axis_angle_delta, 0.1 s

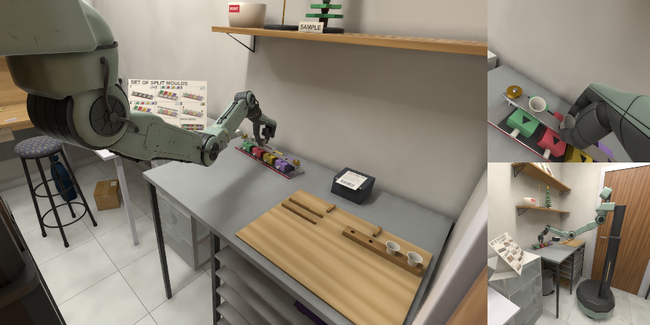R 859 229 81, 6 -1 -100, 99 -13 6, 7, tips 20 39 149, 21 76 150, 9 54 75, -13 51 68. Base. Camera -47 -487 594, 65 59 -48, 69 -72 3

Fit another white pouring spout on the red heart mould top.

position: 0.0 0.0 -0.2; gripper: 0.0; thumb: 0.1 0.8 -0.2; index: 0.1 -0.7 -0.1; middle: 0.0 0.0 0.1; ring: 0.0 0.0 0.0
base: 0.0 0.0 0.0
